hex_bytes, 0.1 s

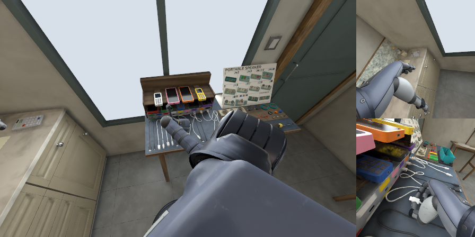R 36 695 532, -2 90 43, 99 -4 12, 3, tips 20 33 106, 18 60 107, 6 43 71, -10 40 63, -21 40 57. L -479 237 214, 0 100 0, 79 0 -61, 96, tips 15 12 123, 21 -106 124, 4 -106 125, -13 -107 122, -28 -104 102. Base. Head -53 50. Camera 691, 0 76 65, 100 0 0

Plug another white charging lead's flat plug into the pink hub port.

8068027FA800800800FFF8008008008008008008007FE7F38008007F47FE8007F1800800800800800800000800800800800800800800800800800800800800800800800800800800800
